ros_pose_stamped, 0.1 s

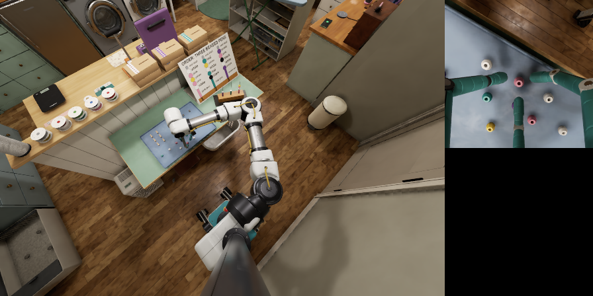R 581 -131 30, 0 0 -100, -2 100 0, 37, tips 0 -25 199, 21 12 199, -21 12 199. Base. Camera 130 -44 951, 27 -24 -93, -66 -75 0
pose: {position: {x: 0.5809, y: -0.1311, z: 0.0297}, orientation: {x: 0.011, y: -1.000, z: 0.001, w: 0.001}}
gripper: {position: 0.0368}
thumb: {thumb_x: 0.0000, thumb_y: -0.0251, thumb_z: 0.1994}
index: {index_x: 0.0213, index_y: 0.0124, index_z: 0.1994}
middle: {middle_x: -0.0215, middle_y: 0.0122, middle_z: 0.1992}
base: {forward: 0.0000, left: 0.0000, turn_left: 0.000}

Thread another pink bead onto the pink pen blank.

pose: {position: {x: 0.5812, y: -0.1314, z: 0.0168}, orientation: {x: 0.011, y: -1.000, z: 0.000, w: 0.000}}
gripper: {position: 0.0304}
thumb: {thumb_x: 0.0000, thumb_y: -0.0218, thumb_z: 0.1994}
index: {index_x: 0.0183, index_y: 0.0106, index_z: 0.1997}
middle: {middle_x: -0.0190, middle_y: 0.0104, middle_z: 0.1996}
base: {forward: 0.0001, left: -0.0001, turn_left: 0.000}
